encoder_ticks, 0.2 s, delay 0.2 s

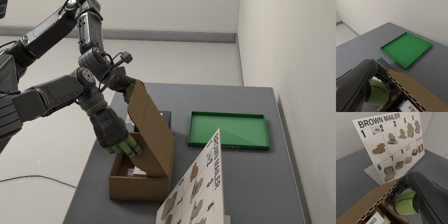R joints 126 38 -110 116 -106 90 -29, 506 -170 1007, 43 27 -86, 41 -91 -8, 0, tips 18 42 124, 25 59 126, 6 53 124, -10 43 56, -22 42 51. L joints 129 16 -113 106 84 -86 160, 507 53 1003, 42 -28 -86, -43 -90 9, 0, tips 18 -37 124, 25 -54 127, 6 -48 124, -10 -43 56, -22 -42 51. Torso joints 306. Base. Camera 680 -1327 1723, -6 89 -46, 100 8 1
3480,2485,793,3371,846,3075,1718,0,18,42,124,25,59,126,6,53,124,-10,43,56,-22,42,51,3514,2232,759,3250,3005,1071,3872,0,18,-37,124,25,-54,127,6,-48,124,-10,-43,56,-22,-42,51,306,0,0,2048

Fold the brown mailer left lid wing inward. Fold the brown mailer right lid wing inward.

3470,2507,779,3435,775,3049,1751,0,13,57,118,22,45,122,6,51,123,-11,42,56,-22,42,51,3514,2238,743,3318,2935,1092,3926,0,14,-54,118,21,-42,122,6,-47,124,-10,-43,55,-21,-42,51,306,0,0,2048
